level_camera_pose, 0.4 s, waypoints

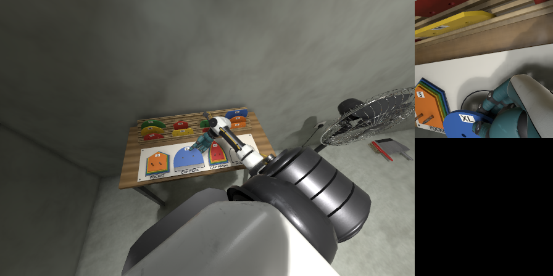R -89 665 390, -75 18 -63, -11 91 39, 0, tips 16 40 124, 22 54 125, 6 52 125, -12 50 121, -27 48 109. Base. Head -37 55. Camera 727, 0 82 57, 100 0 0
R478666347425518437489591539000t500500500i500500500m500500500r500500500l500500500 B500500500 E500500

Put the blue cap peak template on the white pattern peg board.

R478670347425521438488589544000t501538477i498475486m498486492r501498498
